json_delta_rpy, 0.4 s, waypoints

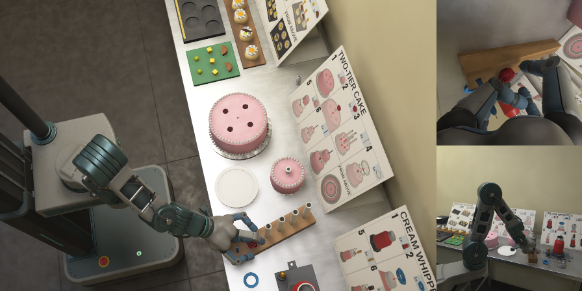R 528 -351 883, 69 -26 -67, 63 -24 74, 0, tips 0 28 121, 39 0 158, 0 39 158, -39 0 158. Base. Camera 471 -631 2286, 2 40 -92, 97 -21 -7

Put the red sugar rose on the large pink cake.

{"arm": {"position": {"x": 0.0, "y": 0.0, "z": -6.0}, "rotation": {"roll": 0.0, "pitch": 0.0, "yaw": -0.1}, "thumb": {"thumb_x": 0.0, "thumb_y": 0.1, "thumb_z": -0.2}, "index": {"index_x": -4.5, "index_y": 0.0, "index_z": 0.0}, "middle": {"middle_x": 0.0, "middle_y": 0.5, "middle_z": 0.1}, "ring": {"ring_x": 4.5, "ring_y": 0.0, "ring_z": 0.0}}, "base": {"forward": 0.2, "left": 0.0, "turn_left": 0.0}}
